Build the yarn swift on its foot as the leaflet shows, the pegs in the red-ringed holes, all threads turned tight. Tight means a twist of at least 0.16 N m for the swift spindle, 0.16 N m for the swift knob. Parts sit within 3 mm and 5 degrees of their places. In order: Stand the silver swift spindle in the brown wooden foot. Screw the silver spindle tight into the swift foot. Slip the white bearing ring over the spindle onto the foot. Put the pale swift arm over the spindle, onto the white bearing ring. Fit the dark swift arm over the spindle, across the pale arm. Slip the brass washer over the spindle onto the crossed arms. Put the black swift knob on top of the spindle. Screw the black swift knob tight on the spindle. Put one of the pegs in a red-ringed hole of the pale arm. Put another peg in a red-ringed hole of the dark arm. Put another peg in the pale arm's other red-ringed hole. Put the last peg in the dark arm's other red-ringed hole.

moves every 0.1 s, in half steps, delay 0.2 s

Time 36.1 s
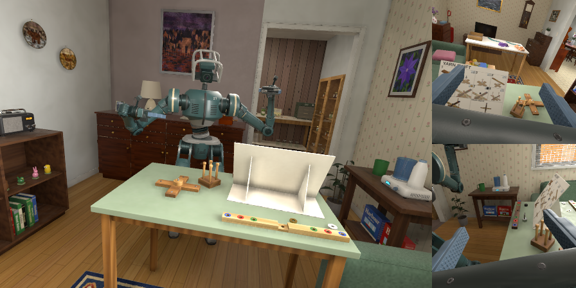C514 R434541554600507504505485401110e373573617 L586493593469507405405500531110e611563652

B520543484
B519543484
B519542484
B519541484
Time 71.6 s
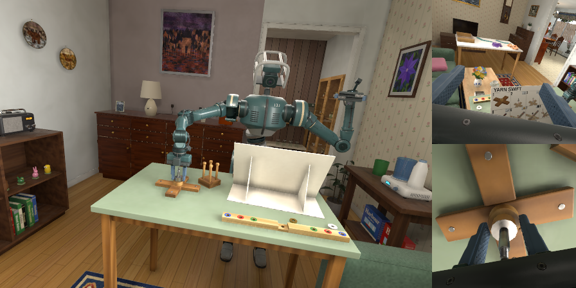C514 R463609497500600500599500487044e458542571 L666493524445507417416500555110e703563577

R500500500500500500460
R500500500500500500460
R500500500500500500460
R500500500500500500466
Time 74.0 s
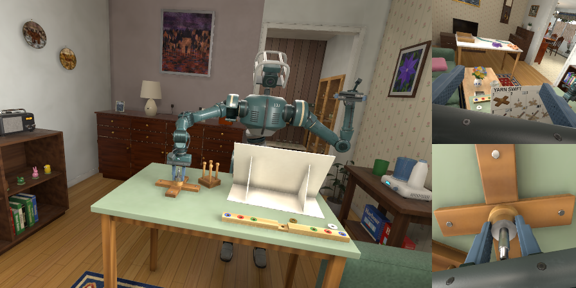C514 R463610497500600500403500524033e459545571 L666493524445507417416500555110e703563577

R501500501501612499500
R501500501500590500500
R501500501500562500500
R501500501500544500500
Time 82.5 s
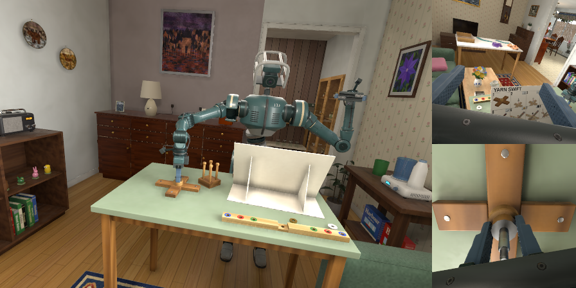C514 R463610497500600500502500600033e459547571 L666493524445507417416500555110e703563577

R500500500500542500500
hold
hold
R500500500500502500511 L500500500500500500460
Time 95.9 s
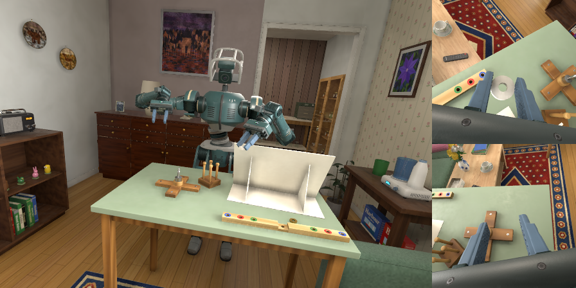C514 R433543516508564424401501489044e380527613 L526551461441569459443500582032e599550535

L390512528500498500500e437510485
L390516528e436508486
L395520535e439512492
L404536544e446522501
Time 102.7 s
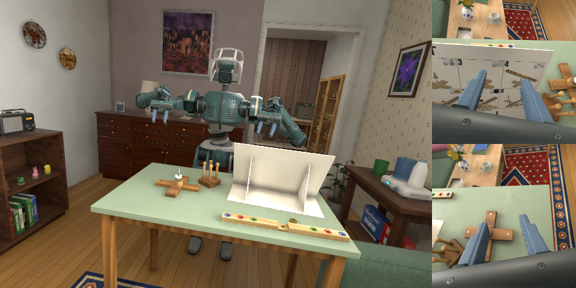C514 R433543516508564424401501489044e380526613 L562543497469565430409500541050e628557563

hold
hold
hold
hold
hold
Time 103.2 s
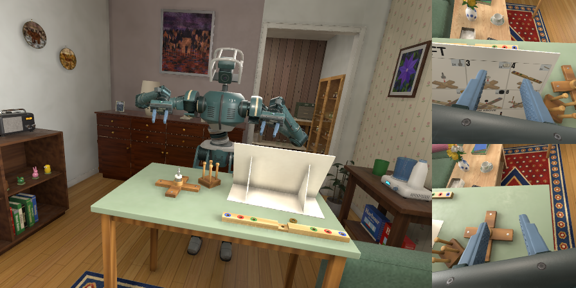C514 R433543516508564424401501489044e380526613 L563543497469565430408500540050e629557564

hold
B500500503
B498500510
L500502500 B497499522
B495498535
B493497546
B492496555
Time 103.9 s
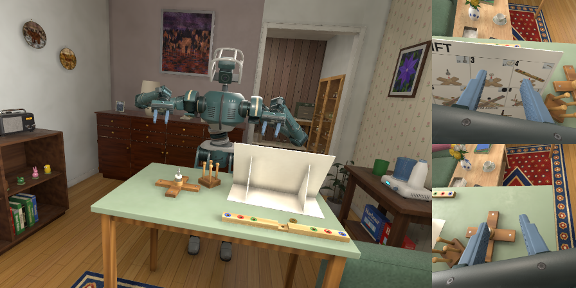C514 R437543514512564424401501485044e380526606 L568543499472565429407500536050e632557572

B491495564
B490495571
B489495577
B489495580
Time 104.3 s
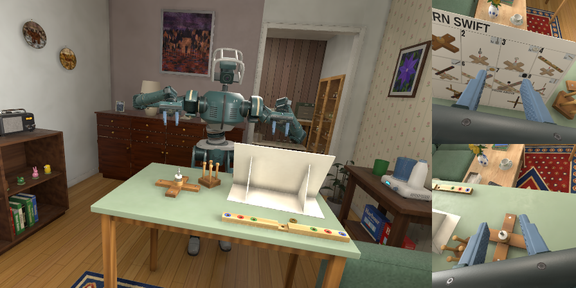C514 R455543506524564427405501469044e384527586 L587543513484565425402500520050e638557597

B488494581
B488494581
B489494579
B490495575
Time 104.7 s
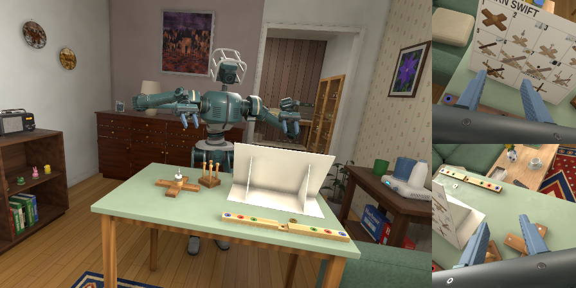C514 R482543500540564435415501448044e395527562 L609543538502564424400500497050e639557631

B490495569
B491496561
B493497552
B494498542
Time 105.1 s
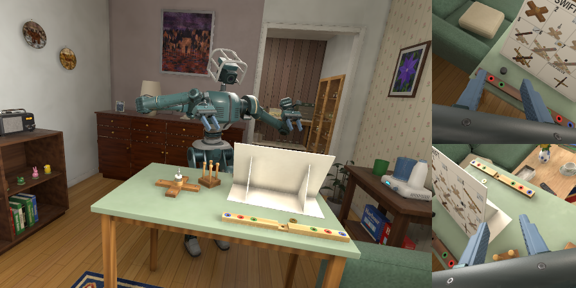C514 R507543500553564445427501431044e408527543 L623543564518564426403500476050e633557661

B495498532
B497498520
B499499509
B500499507
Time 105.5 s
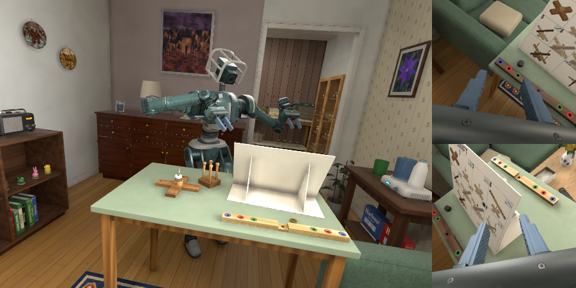C514 R521543503559564451436500423044e416527535 L628543579526564428406500465050e628557674

B500497516
B499494529
B498492541
B498490552
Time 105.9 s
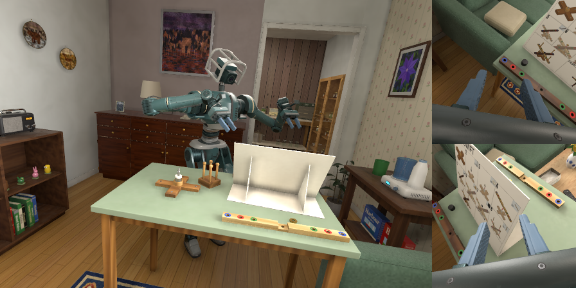C514 R525543503561564453439501421044e420526530 L630543583529565429408500462050e626557679

B498488561
L500500500 B498486568
B498485574
B498485579
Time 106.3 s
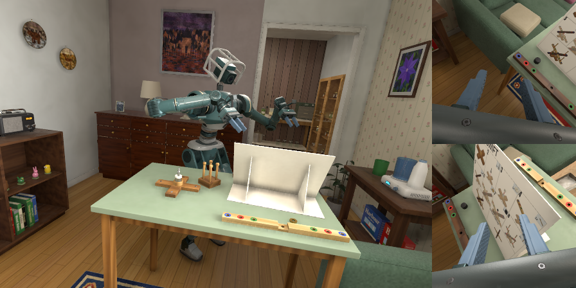C514 R542543506567564463452501412044e435527515 L632543601540564435415500448050e613557696

B499484582
B498484582
B498484581
B498485578
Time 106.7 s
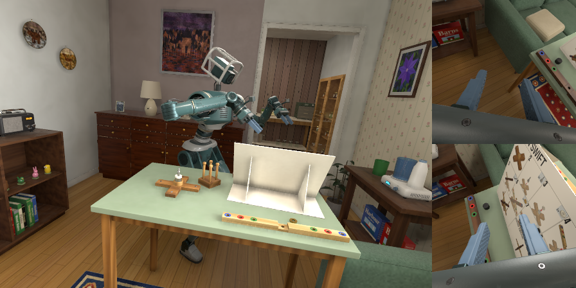C514 R562543512573564477470501405044e453527502 L632543624552564444427500432050e597557711

L500500500 B498486573
B498487566
B499488558
B499490549
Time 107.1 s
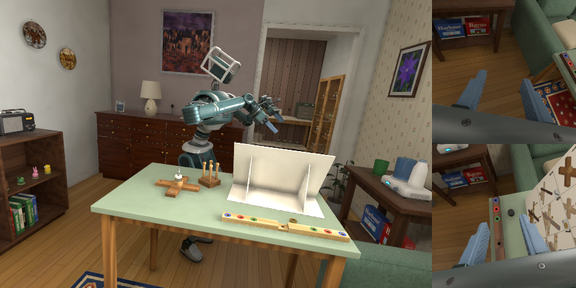C514 R586543527576564496495501400044e485527489 L625543652564564459446500416050e566557729

B499493539
B499495528
B499497516
hold
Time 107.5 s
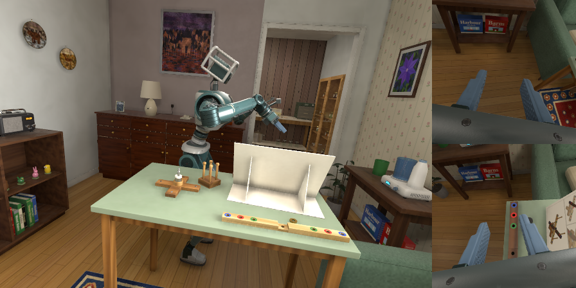C514 R596543536576564507508501400044e500527486 L619543666569564468458500409050e552557734

hold
hold
hold
hold
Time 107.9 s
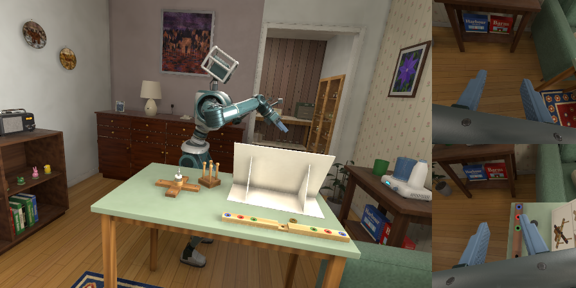C514 R597543538576564508510501401044e501526486 L618543668570564469459500409050e551557734

hold
Re501510501
Re504522501
Re509528503
Re509528503
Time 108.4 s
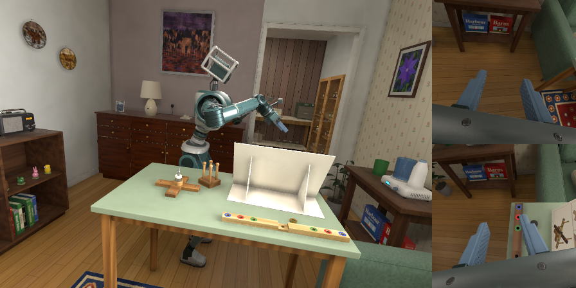C514 R598543538576564508510501401044e501528486 L618543668570565469459500409050e551557734

Re510530504
Re511534505
Re514540508
Re517546511
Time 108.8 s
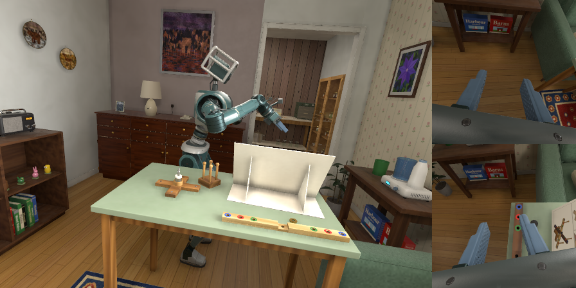C514 R598543538576564508510501401044e504535487 L618543668570565469459500409050e551557734

Re520552514
Re517548514
hold
R500500500
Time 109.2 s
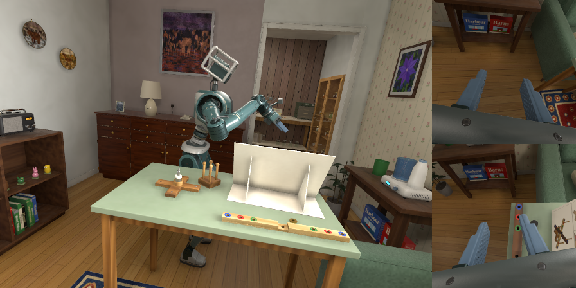C514 R598543538576564508510501401044e506542488 L618543668570564469459500409050e551557734

hold
hold
R495490482500502500514
R489480462
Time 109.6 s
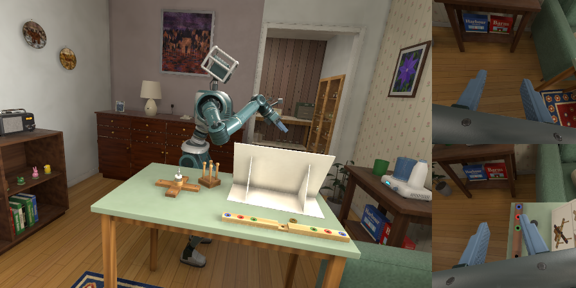C514 R598543538576564508510500401044e508545489 L618543668570565469459500409050e551557734

R487472435500504500500
R486470415500506500500e430444483
R492472404500506500500e429452488
R498480404500504500500e453486497
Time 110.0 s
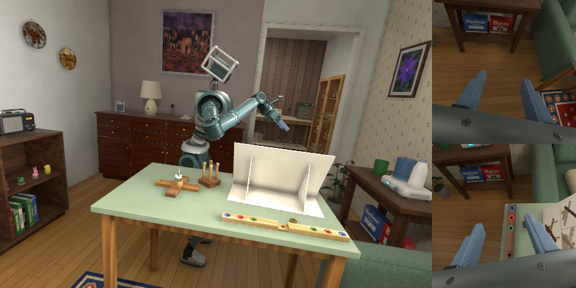C514 R596539528576564506508501400058e501540487 L618543668570564469459500409050e551557734

R503490398500504500500
R507498391500506500500
R507504388500506500500
R504506388500506500500
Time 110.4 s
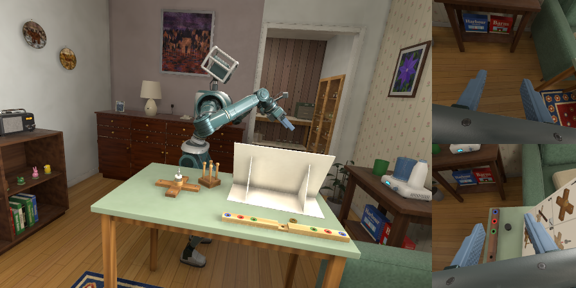C514 R595535505576564504504501400058e491539487 L618543668570565469459500409050e551557734

R497508390500506500500
R490510391497506500500
R480512393497506500500
R472512393500506500500
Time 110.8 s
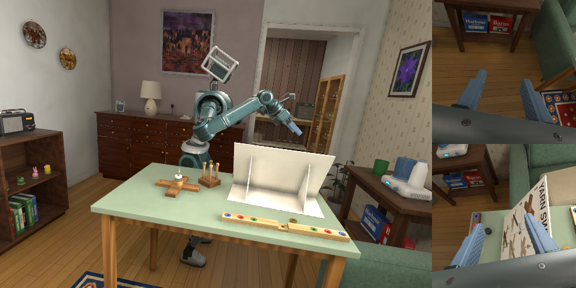C514 R595537482577564501501501400058e491544488 L618543668570564469459500409050e551557734

R466516396500506500500
R463524402
R462542409499506501500
R467558416500506500500
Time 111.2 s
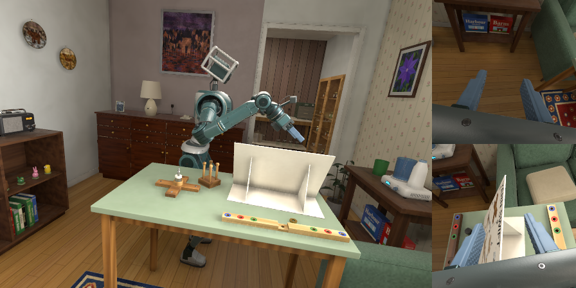C514 R588540460577564498498501400058e490547489 L618543668570564469459500409050e551557734

R471576426500506500500
R477584437500506500500
R482594447499506501500
R483598454499506501500
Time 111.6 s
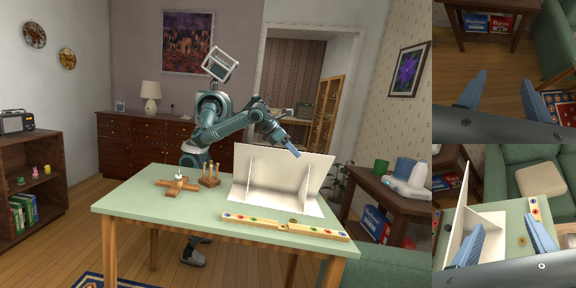C514 R581555445577564496494501400058e489553491 L618543668570565469459500409050e551557734

R486602459499506501500
R488604464500506500500
R489604468500506500500
R489604468500506500500e515532519
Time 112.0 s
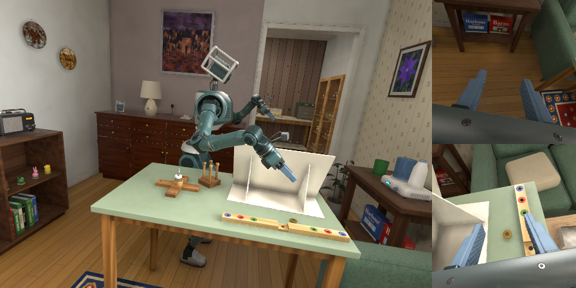C514 R578576436576564493490500401058e489560494 L618543668570565469459500409050e551557734

R491600469500506500500e520528516
R491596472500506500500e524522512
R492576476e521512509
R494552483e520506505
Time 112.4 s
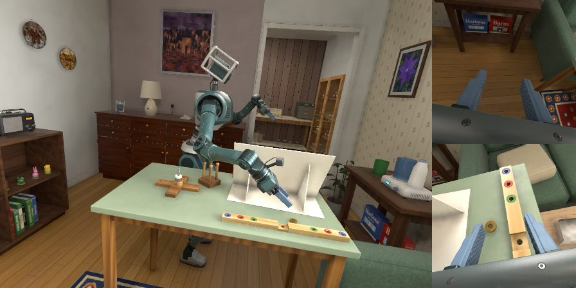C514 R576594430576564490487501401058e491565497 L618543668570564469459500409050e551557734

R497528492499502501500
hold
hold
hold
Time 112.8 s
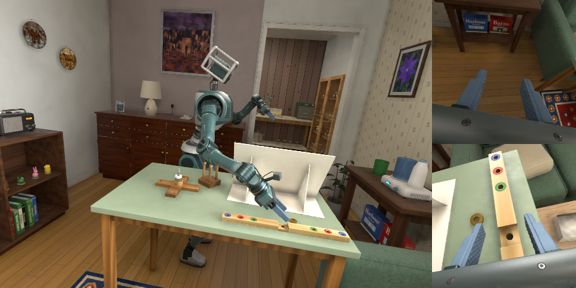C514 R575604427576565488485500401058e495567498 L618543668570565469459500409050e551557734

R500514497
R501530499
R503546500
R503548500499498499500
R500542500
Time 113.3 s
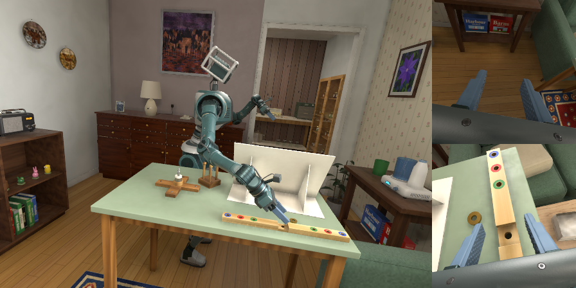C514 R575608427575565489485500401058e497567499 L618543668570565469459500409050e551557734

R501532501
R500516500
R500504500
hold
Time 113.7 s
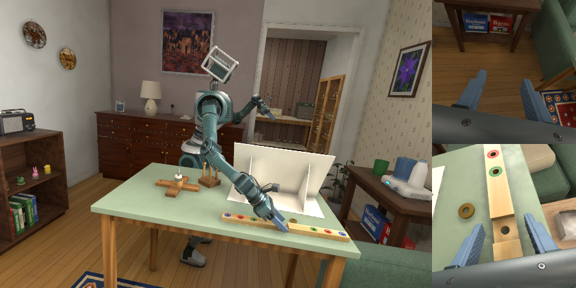C514 R576616427576564489486500401058e501568499 L618543668570565469459500409050e551557734

hold
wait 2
R500500500500500500460
R500500500500500500460
R500500500500500500460
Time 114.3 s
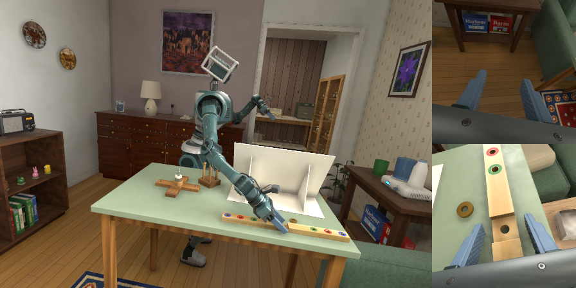C514 R575616427576564489486500401058e500568499 L618543668570565469459500409050e551557734

R500500500501500499460
R500500500500500500461
hold
R500494500500500500500
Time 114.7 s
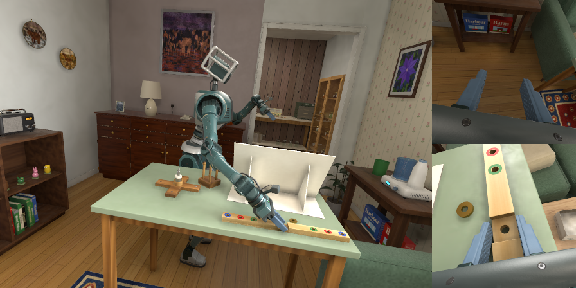C514 R575616427576564489486500401036e500568499 L618543668570565469459500409050e551557734

R500480500
R500460497
R500442497
R500442500
